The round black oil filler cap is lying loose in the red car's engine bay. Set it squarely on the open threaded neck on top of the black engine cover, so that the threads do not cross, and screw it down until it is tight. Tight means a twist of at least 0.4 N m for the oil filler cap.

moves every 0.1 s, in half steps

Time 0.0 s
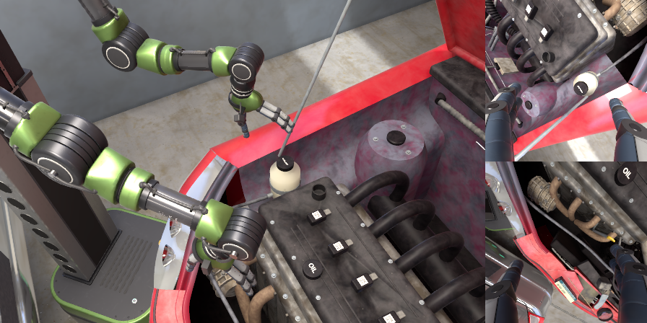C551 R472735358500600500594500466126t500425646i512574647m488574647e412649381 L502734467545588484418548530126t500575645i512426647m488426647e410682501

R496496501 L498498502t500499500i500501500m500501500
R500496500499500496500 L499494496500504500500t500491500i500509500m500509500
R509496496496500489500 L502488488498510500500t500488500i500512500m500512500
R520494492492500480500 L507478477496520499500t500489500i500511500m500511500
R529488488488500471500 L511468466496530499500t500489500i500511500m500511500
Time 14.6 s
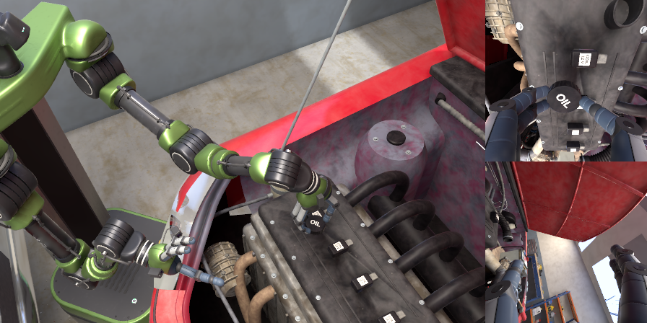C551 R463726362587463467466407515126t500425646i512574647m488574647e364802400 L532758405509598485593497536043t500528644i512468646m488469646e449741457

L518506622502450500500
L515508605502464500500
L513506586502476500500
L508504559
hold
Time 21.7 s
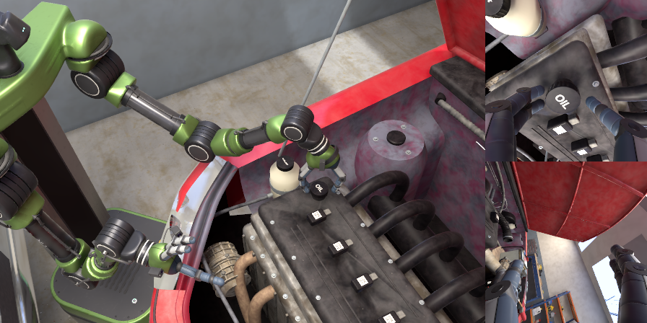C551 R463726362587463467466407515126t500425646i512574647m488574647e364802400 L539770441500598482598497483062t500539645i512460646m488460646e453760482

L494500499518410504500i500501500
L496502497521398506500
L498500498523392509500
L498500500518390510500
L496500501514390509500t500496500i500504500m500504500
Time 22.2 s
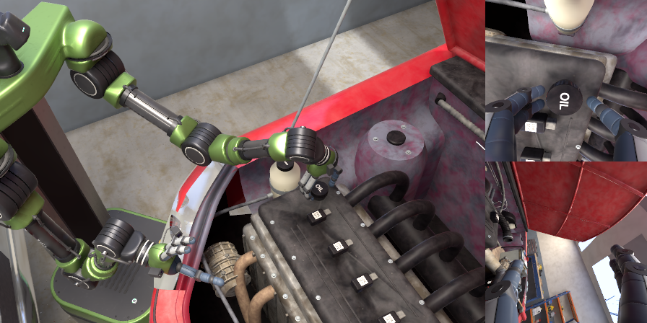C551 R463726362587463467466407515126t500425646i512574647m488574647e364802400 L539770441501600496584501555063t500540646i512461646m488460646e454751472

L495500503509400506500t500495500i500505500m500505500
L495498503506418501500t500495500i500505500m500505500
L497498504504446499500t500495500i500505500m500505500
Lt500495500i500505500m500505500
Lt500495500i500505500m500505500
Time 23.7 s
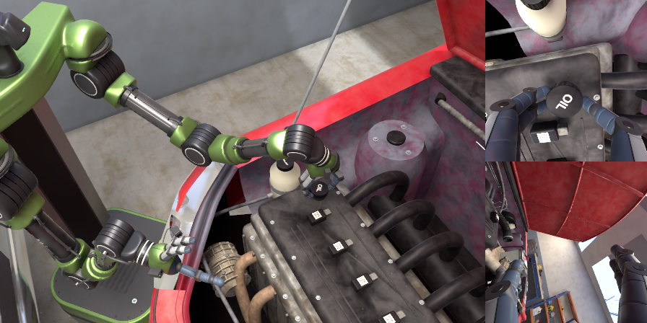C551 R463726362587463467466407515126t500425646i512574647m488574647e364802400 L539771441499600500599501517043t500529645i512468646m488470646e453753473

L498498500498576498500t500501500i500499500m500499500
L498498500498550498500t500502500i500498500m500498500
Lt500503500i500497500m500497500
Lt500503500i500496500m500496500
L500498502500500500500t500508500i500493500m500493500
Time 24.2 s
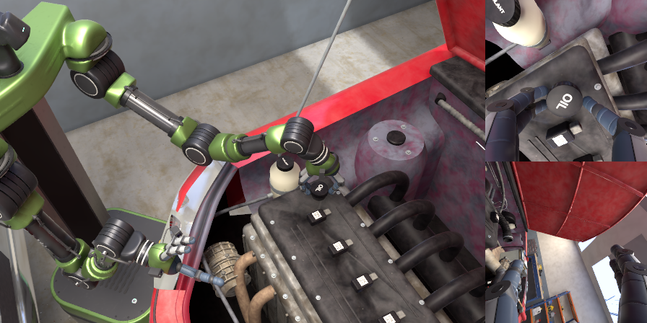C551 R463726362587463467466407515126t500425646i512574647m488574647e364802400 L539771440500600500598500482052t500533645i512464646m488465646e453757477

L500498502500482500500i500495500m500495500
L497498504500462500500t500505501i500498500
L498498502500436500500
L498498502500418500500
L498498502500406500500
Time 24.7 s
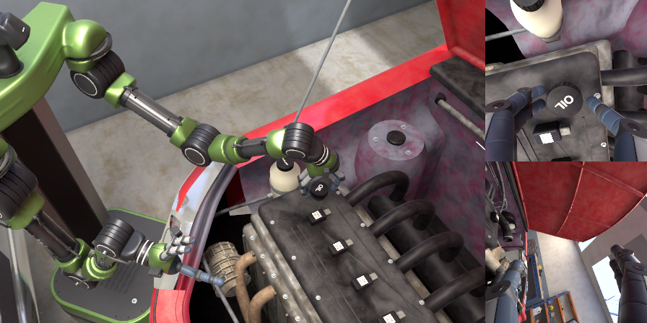C551 R463726362587463467466407515126t500425646i512574647m488574647e364802400 L539771441500600500598500518062t500540646i512461646m488461646e453755474

L498498502500400500500
L498496502502398500500
L498496502502400500500t500496500i500504500m500504500
L498496502502412498500t500495500i500505500m500505500
L497498504502428498500t500495500i500505500m500505500
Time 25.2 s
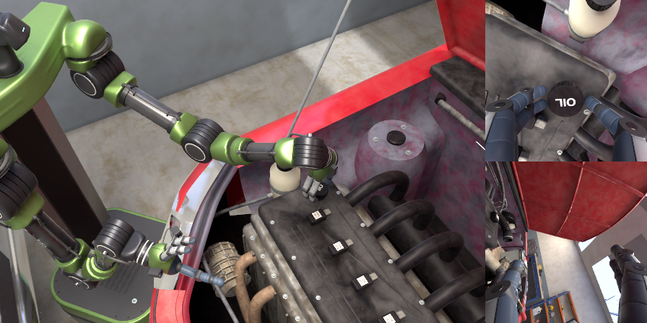C551 R463726362587463467466407515126t500425646i512574647m488574647e364802400 L538771441499600499570501572056t500537646i512463647m488464646e455744469

L497498504502452498500t500495500i500505500m500505500
Lt500495500i500505500m500505500
Lt500495500i500505500m500505500
Lt500499500i500501500m500500501
Lt500487496i500509498m500510498
Lt500473491i500519495m500520495
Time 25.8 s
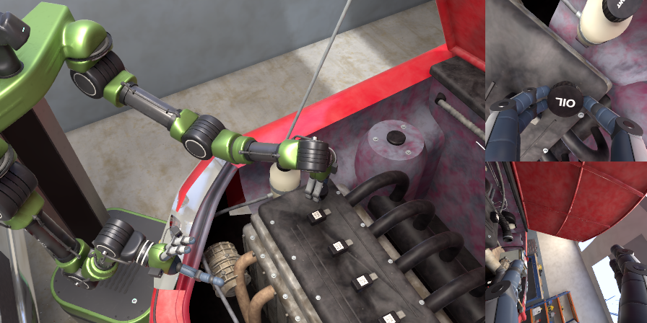C551 R463726362587463467466407515126t500425646i512574647m488574647e364802400 L538771441500600500553500585047t500532646i512468647m488468647e457738467

Lt500464484i500528491m500528490
Lm500528491
Li500528491m500529490
Lt500467486
L498496500500510500500
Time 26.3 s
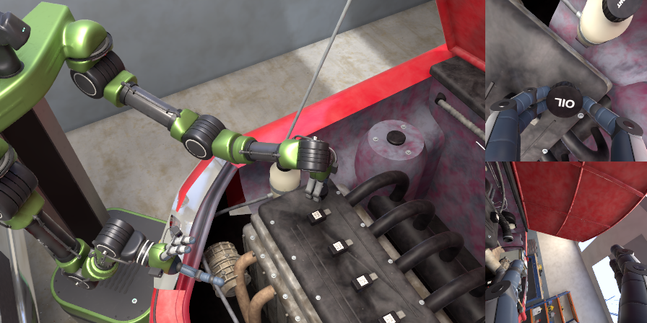C551 R463726362587463467466407515126t500425646i512574647m488574647e364802400 L539771441500600500553500585044t500529644i512469646m488469646e457738468

L498496500500528500500
L498496500500552500500
L498496500500574498500
L498496500500590498500
L498496500498598498500
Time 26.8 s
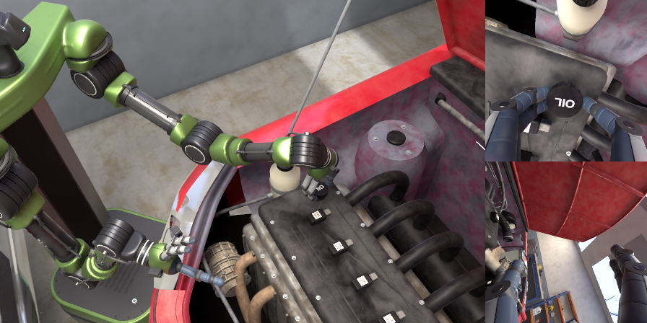C551 R463726362587463467466407515126t500425646i512574647m488574647e364802400 L539771441499600500583501555044t500530644i512469646m488469646e455747470

L498496500498600498500
L498496500500602498500
L498496500500594498500t500482495i500515497m500515497
L498496500500582498500t500501500i500501500m500501500
L498496500498562500500t500502500i500499500m500499500
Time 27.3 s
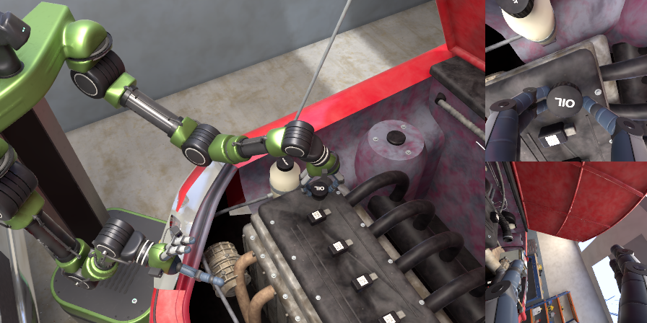C551 R463726362587463467466407515126t500425646i512574647m488574647e364802400 L539771440500600501600500494047t500531645i512468647m488468647e453755475

Lt500502500i500498500m500498500
L500498502t500502500i500497500m500497500
Lt500507500i500494500m500493500
L500500502500492500500i500494500
L498498502500472500500i500496500m500496500
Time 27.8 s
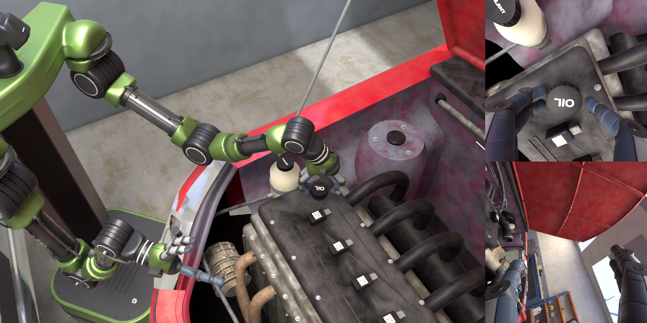C551 R463726362587463467466407515126t500425646i512574647m488574647e364802400 L539771440500600500599500483058t500537645i512462647m488462647e453756477

L498498502500448500500i500499500
L498498502500424500500t500501501
L498498502500408500500
L498498502502400498500
L497498504502398498500
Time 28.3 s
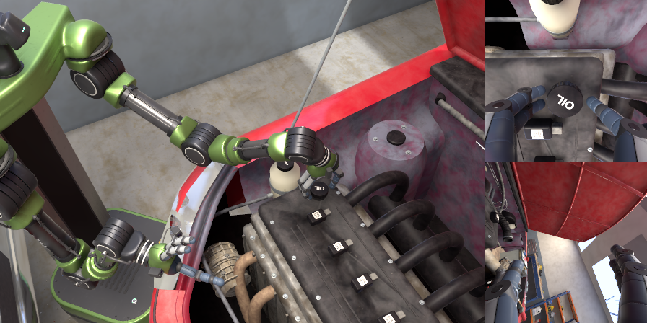C551 R463726362587463467466407515126t500425646i512574647m488574647e364802400 L539771441499600499592501539062t500540646i512461647m488461647e453752472

L497498504502396498500
L498498502502404498500t500495500i500505500m500505500
L500496502502416498500
L498496502502438498500t500495500i500505500m500505500
L497496504500462500500t500495500i500505500m500505500
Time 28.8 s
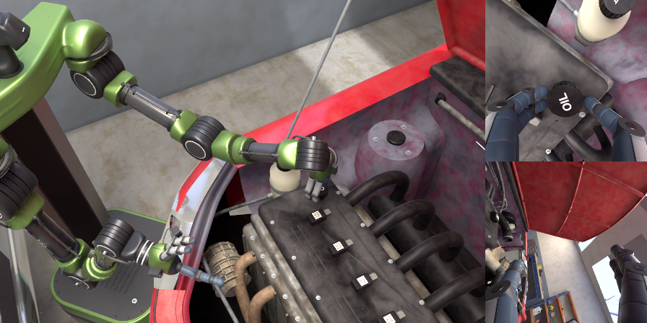C551 R463726362587463467466407515126t500425646i512574647m488574647e364802400 L539771441500600500555500584052t500535646i512466647m488466647e456740468

Lt500495500i500505500m500505500
L497498504500494500500t500495500i500505500m500505500
L500498502500508500500t500499500i500499500m500505500
L500498502500524500500t500493498i500505499m500506499
L500498502500544500500t500479493i500516496m500516496
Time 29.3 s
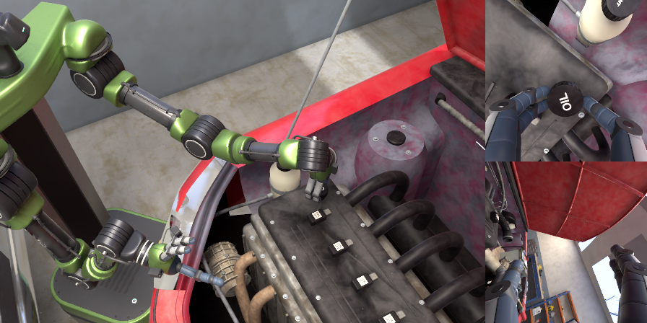C551 R463726362587463467466407515126t500425646i512574647m488574647e364802400 L539771441500600500556500583046t500531646i512467647m488469647e457738468

L498500502500566500500t500467487i500527492m500525492
L498498500500580500500t500466485i500529491m500528490
L498498500500584498500t500466485i500529491m500528490
L498498500500580498500
L498498502498574498500t500467486
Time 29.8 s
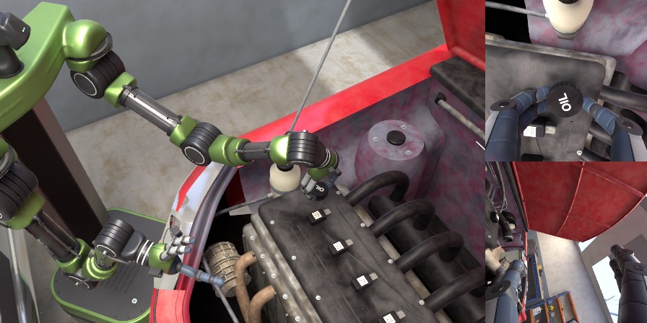C551 R463726362587463467466407515126t500425646i512574647m488574647e364802400 L539771441499600500590500543043t500529644i512469646m488470646e454749471

L498496502498566498500
L498496502500558498500
L498496502500548498500
L498496502500540500500
L498496502500530500500
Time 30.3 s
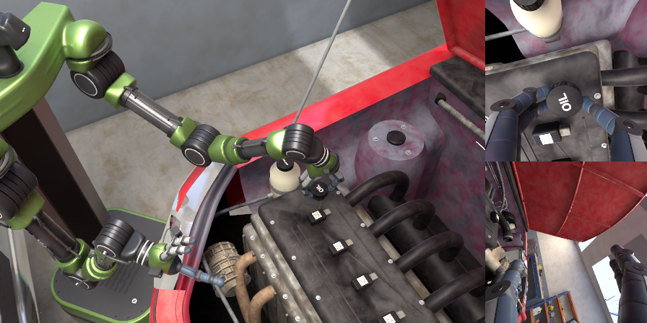C551 R463726362587463467466407515126t500425646i512574647m488574647e364802400 L539771440500600500600500509043t500529644i512469646m488470646e453755474

hold
hold
hold
hold
L500496502500510498500t500474491i500522494m500522494
L500496502500514498500t500491498i500508499m500508499
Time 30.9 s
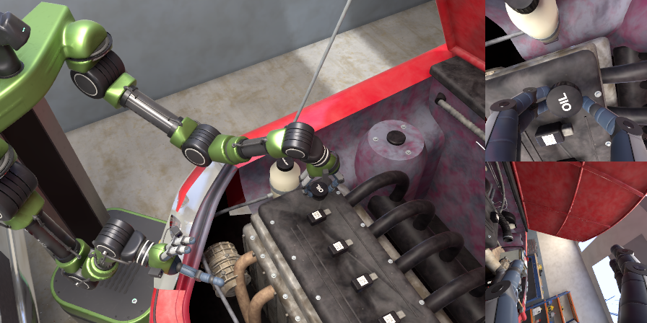C551 R463726362587463467466407515126t500425646i512574647m488574647e364802400 L539771440499600500600500505043t500529644i512469646m488470646e453755475

Lt500501500i500499500m500499500
L499498504498510500500t500502500i500498500m500498500
L499498504t500503500i500498500m500497500
L497496504t500504500i500497500m500497500
L497482504500498500500t500512501i500490500m500489500
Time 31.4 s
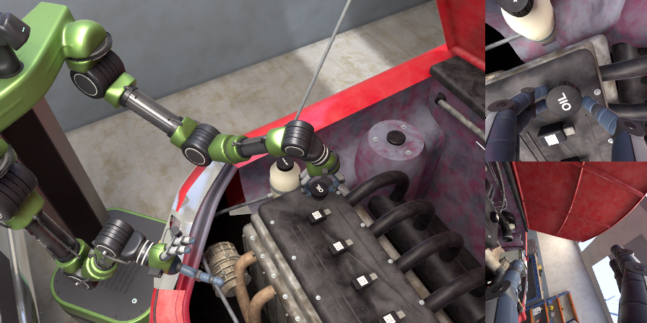C551 R463726362587463467466407515126t500425646i512574647m488574647e364802400 L539771441500600500600500499050t500533645i512465647m488466647e453756475

L495462503500492500500t500505501i500496500m500494500
L489432504t500511500i500490500m500489499
L480408506500494500500t500509500i500493500m500492500
L467390513t500509500i500493500m500493500
L451386520
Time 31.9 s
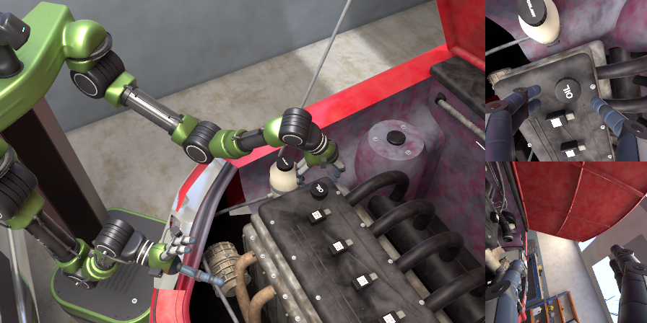C551 R463726362587463467466407515126t500425646i512574647m488574647e364802400 L537760441500600500600500503075t500546646i512454647m488454647e455751474

L435392529
L421404535
L423426535
L435448529
L457472520
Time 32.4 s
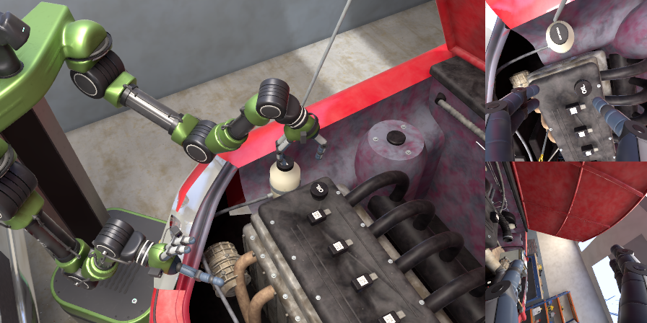C551 R463726362587462467466407515126t500425646i512574647m488574647e364802400 L523740447501600499600499503080t500549646i512452647m488452647e455750473

hold
hold
hold
hold
hold
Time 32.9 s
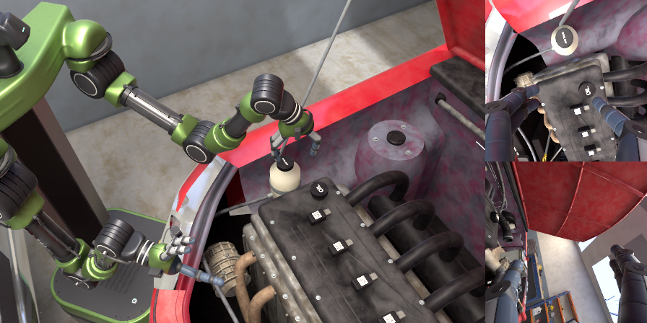C551 R463726362587463467466407515126t500425646i512574647m488574647e364802400 L520739449500600500600500503080t500549646i512452647m488452647e455750473

L498498502
hold
hold
hold
hold
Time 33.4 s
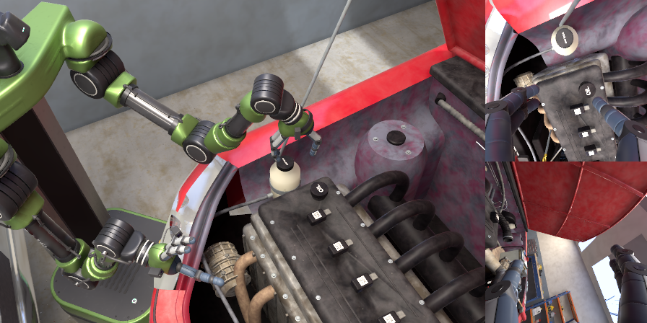C551 R463726362587463467466407515126t500425646i512574647m488574647e364802400 L520739449500600500600500503080t500549646i512452647m488452647e455750473

done
